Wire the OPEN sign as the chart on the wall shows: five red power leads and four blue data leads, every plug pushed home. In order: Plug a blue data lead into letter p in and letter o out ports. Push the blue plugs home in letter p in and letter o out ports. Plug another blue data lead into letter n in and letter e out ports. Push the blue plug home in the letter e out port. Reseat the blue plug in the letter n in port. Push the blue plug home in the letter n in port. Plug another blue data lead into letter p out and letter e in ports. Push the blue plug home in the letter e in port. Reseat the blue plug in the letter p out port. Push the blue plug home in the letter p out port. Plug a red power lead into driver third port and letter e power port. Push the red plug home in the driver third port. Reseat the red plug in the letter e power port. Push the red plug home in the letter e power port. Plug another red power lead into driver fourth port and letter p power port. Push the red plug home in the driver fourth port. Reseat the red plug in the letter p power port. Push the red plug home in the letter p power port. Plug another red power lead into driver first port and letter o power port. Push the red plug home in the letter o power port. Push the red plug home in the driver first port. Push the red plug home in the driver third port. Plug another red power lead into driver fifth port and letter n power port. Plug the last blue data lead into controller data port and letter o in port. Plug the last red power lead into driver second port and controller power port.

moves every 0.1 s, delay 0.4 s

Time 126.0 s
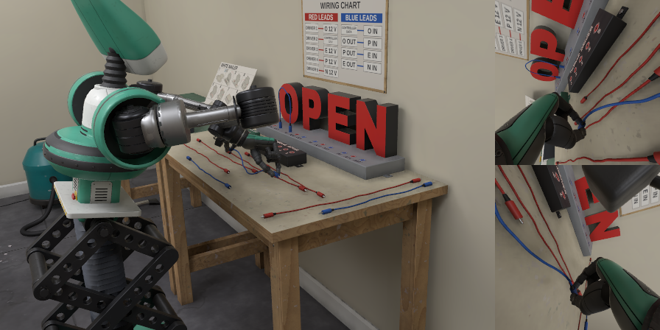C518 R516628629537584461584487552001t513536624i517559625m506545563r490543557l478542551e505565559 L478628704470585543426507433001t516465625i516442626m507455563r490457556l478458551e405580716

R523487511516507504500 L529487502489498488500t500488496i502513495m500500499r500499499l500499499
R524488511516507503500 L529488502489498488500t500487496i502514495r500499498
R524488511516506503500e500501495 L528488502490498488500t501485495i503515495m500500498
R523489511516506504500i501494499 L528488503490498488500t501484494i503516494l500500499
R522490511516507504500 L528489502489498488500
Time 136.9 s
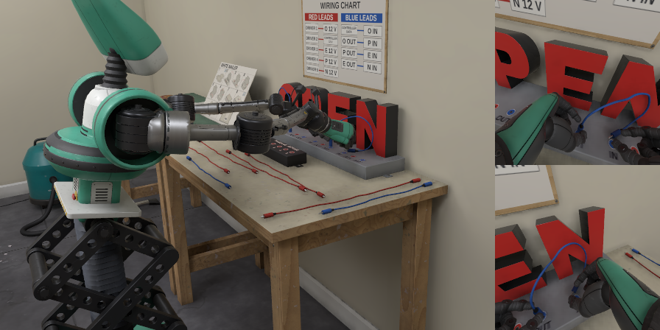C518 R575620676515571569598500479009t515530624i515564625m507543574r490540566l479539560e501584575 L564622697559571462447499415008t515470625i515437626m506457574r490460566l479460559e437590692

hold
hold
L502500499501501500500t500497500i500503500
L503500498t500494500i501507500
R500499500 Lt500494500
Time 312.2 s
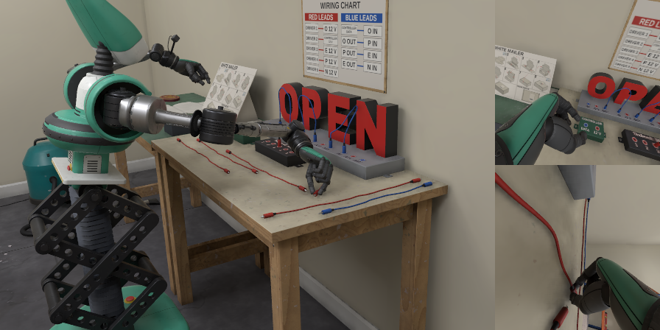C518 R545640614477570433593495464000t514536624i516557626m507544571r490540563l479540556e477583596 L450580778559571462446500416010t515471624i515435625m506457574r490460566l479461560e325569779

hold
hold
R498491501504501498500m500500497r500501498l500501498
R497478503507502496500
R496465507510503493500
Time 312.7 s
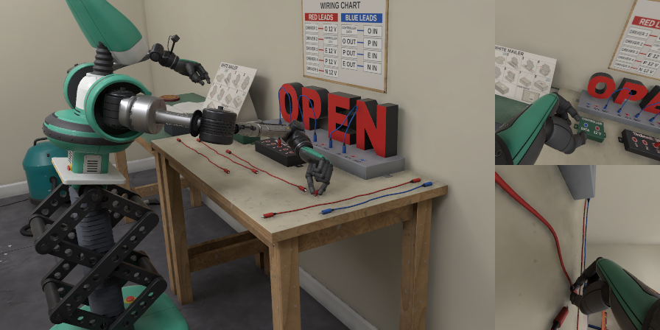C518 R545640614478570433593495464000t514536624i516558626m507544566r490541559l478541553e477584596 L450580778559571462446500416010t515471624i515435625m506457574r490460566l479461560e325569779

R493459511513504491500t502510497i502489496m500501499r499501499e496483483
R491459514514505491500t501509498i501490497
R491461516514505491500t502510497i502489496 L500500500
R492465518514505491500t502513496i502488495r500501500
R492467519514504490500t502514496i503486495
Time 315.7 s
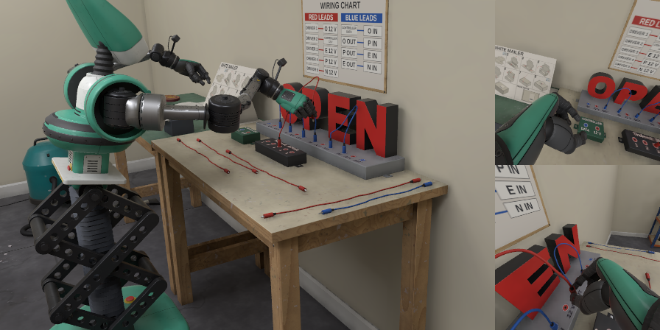C518 R551603700555573541561499420000t513536624i517557626m507545563r490543556l478542551e480581621 L450580778559571462446500416010t515471624i515435625m506457574r490460566l479461560e325569779

Rm500500501r500500501l501500501
Ri501493498
Rt501508498l501499501
hold
hold
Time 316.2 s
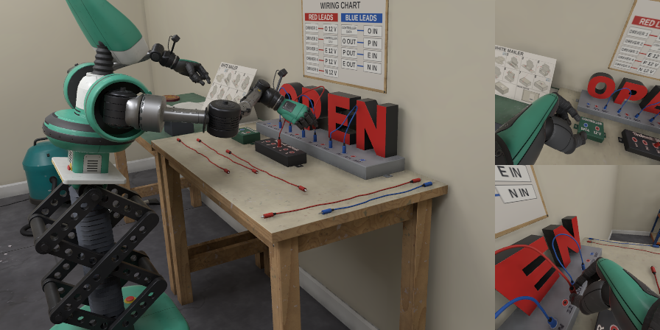C518 R551610700556572542561499420001t514535624i516557626m507545563r490543556l478542551e479584622 L450580778559571462446500416010t515471624i515435625m506457574r490460566l479461560e325568779

hold
hold
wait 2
R506506505500500499500
R513513511
R516521513499500498500i501491497m500499501
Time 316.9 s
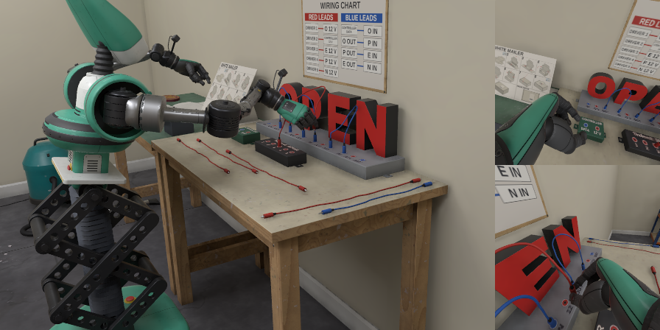C518 R551610700556572542561499420001t515535624i516558626m507545564r490543557l479541552e479584621 L450580778559571462446500416010t515471624i515435625m506457574r490460566l479461560e325568779

R515525512t500509497i501489496
R510523508t501511497i502488496m500500499r500500499l500501499
R504516503t501513496i502487496
R501509501t501514495i502486495
R500505500500500499500t501509497i501490497
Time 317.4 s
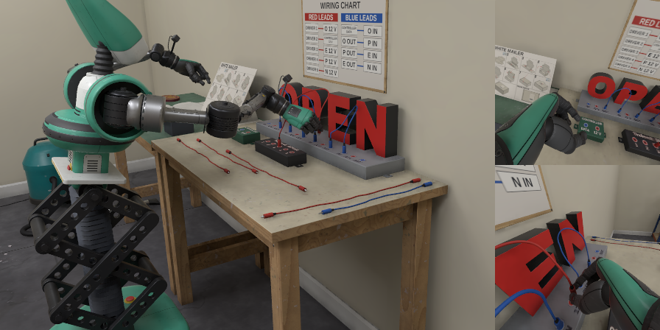C518 R557617704557571541561497420001t515535624i516557626m507544565r490543557l479541552e478586627 L450580778559571462446500416010t515471624i515435625m506457574r490460566l479461560e325568779

R500502500t501507498i501493498
Rm500500501l500500501
Rr500500501l500499501
hold
R500499500501500500500
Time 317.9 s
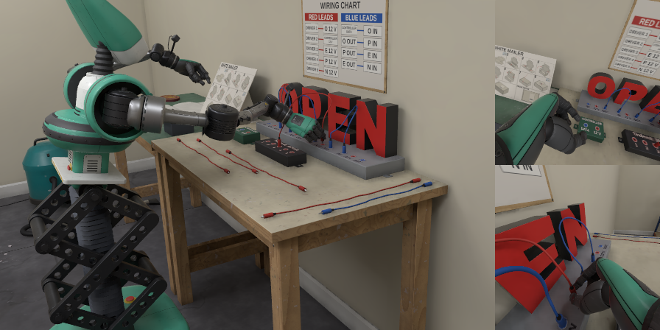C518 R559624706558571541560497420000t514535624i516557626m507545563r490543557l478542551e476589632 L450580778559571462446500416010t515471624i515435625m506457574r490460566l479461560e325568779

R500500499502500500500
R501502499502500501500
R501504499
R500504500501500500500
R500504500e501499500
R500504500
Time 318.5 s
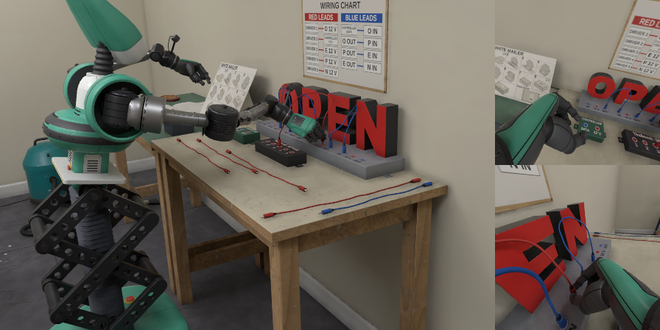C518 R559624706558570542560498420001t514535624i516557626m507545564r490542558l478541552e476589631 L450580778559571462446500416010t515471624i515435625m506457574r490460566l479461560e325568779

Rt501509498i502491497
R500503500t500510497i502489496r500500499
Rt500511496i502488495m500500499l500501499
Rt500513495i502487495
Rt500515495i502485495
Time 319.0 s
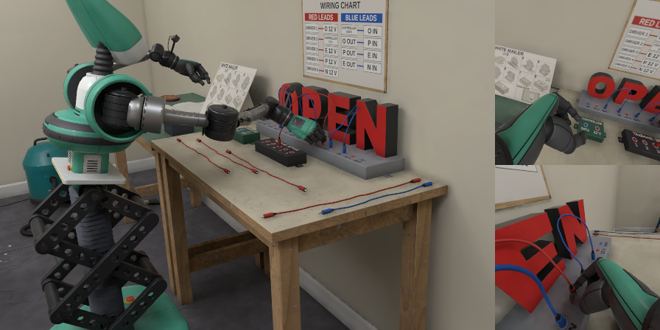C518 R559625706558569543560499420001t515535624i516557626m507545564r490542558l478541552e476589631 L450580778559571462446500416010t515471624i515435625m506457574r490460566l479461560e325569779

R500503499r499501499
R500505500
R500506500i503485494
R499506500
R499506499
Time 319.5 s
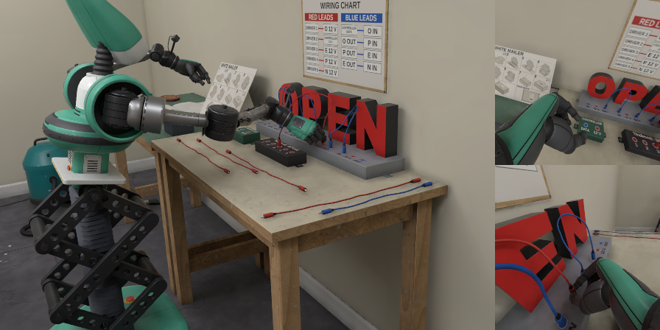C518 R559625706558569543560499420000t515536624i516557626m507545563r490542557l478542551e476590631 L450580778559571462446500416010t515471624i515435625m506457574r490460566l479461560e325569779

R500505498
hold
R502505499
hold
R501504500
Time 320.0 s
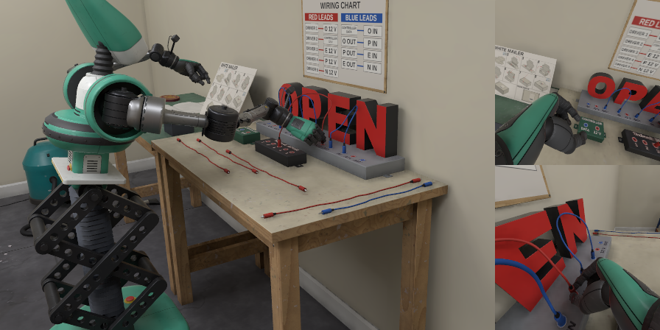C518 R559626706558569543561499420000t515536624i517557626m507545563r489543556l478542551e476590631 L450580778559571462446500416010t515471624i515435625m506457574r490460566l479461560e325569779

hold
hold
R500502500t500511496i501489496m500500499
R499500500t500504499i500496499m500500499
R500499500t500499500i500501500m500500501
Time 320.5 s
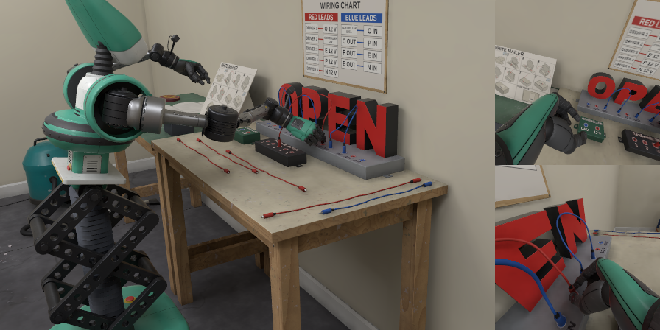C518 R559626706558569543561499420000t515536624i517557626m507545563r489543556l478542551e476590631 L450580778559571462446500416010t515471624i515435625m506457574r490460566l479461560e325569779

R500499500t500499500i500501500m500500501
R500496500t500498500i500501500
R500492501500500501500t500498500i500502500
R501489501t501495500i500505499m500500501r500499501l500499501
R501489501500500501500t501497500i499505499m500498504r500500503l500500503
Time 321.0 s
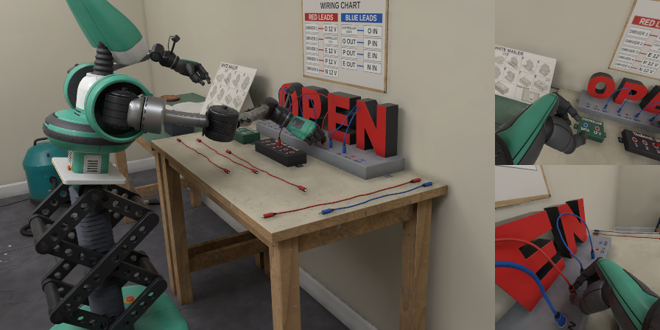C518 R559626706557570543560499420002t514535624i517558626m507545563r489543556l478542551e476590631 L450580778559571462446500416010t515471624i515435625m506457574r490460566l479461560e325569779

R500492501i499503499m500498505r500499504l500499504
R500496500i499501500m499499507r501497505l502497504
Ri499500500r500498505l501498505
Rm499501504r500499504
Rm500500502r500501503
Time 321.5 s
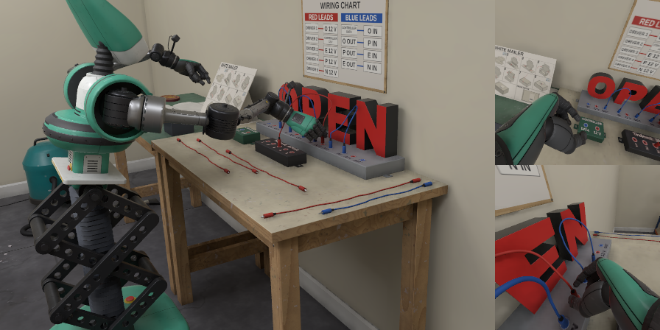C518 R559621706556570543560500420008t515530624i516563625m507543566r490543558l477541553e477588631 L450580778559571462446500416010t515471624i515435625m506457574r490460566l479461560e325569779

Rm500500502r500500502l501500502
R500500500t500502500i500498500r500500502
R501500501t500505500i500496500m500501501
R502501502i501495500
R501500502t500504500i501495500
Rt500504500i501495500
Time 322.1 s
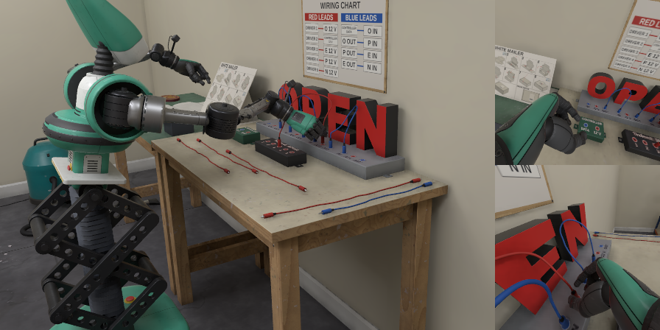C518 R559621706556571543560500420008t515530624i515564625m506543573r490541565l478539559e477588631 L450580778559571462446500416010t515471624i515435625m506457574r490460566l479461560e325569779

Rt500504500i500495500
Rt500504500i500495500
Rt500501499i500498499
Rt500507497i501493497m500500499r500500499l500500499
Rt501515495i503485494m500500497r500500497l500500497
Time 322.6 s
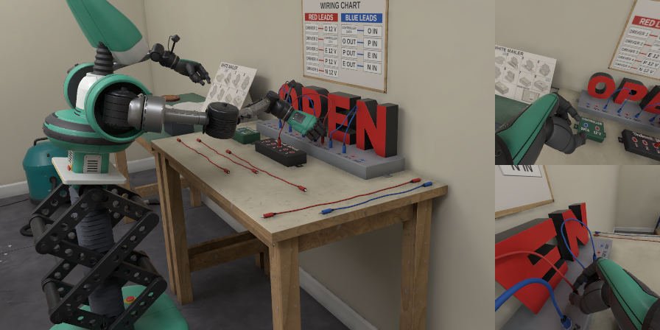C518 R560621707556571543560500420000t515536624i516558626m506544574r490541566l479539560e476588632 L450580778559571462446500416010t515471624i515435625m506457574r490460566l479461560e325569779

R500500500t502519494i504481493
Ri503482493m500500497r500500497l501500497
Rm500500497r500500497l501501497
Ri495487494m500500497
Rm500500497r500500497l500500498
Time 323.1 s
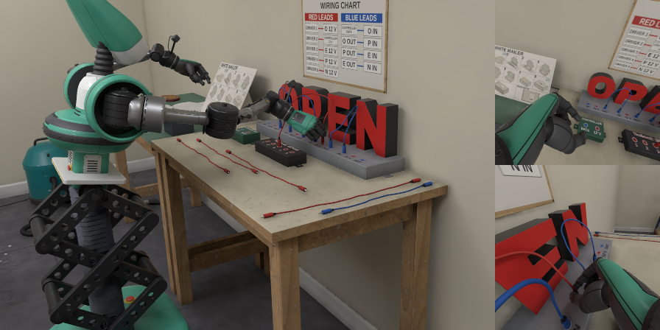C518 R560621707556571543560500420000t515538624i516555625m506544573r490541565l479539559e476588632 L450580778559571462446500416010t515471624i515435625m506457574r490460566l479461560e325569779

Rt503511496i501490496m500500497l500500498
Rt504513495i502488495m500500497r500501497l500500498
Rm500500497l500501498
Rt505514494m500500497r500501498l500501498
Ri503486494m500501498r500501498
